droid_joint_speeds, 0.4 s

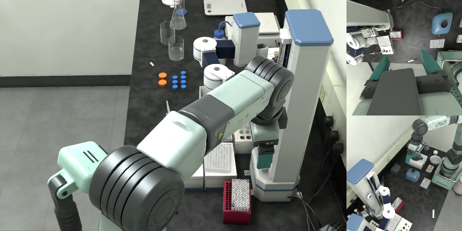R joints -46 4 3 94 6 68 46, 274 319 1418, 9 25 -96, 5 -97 -24, 88. Camera 101 -373 2138, -1 74 -68, 100 0 -2

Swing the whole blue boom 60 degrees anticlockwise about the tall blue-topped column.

[-0.15, -0.02, 0.18, 0.53, 0.27, -1.21, 0.16, 0.10]
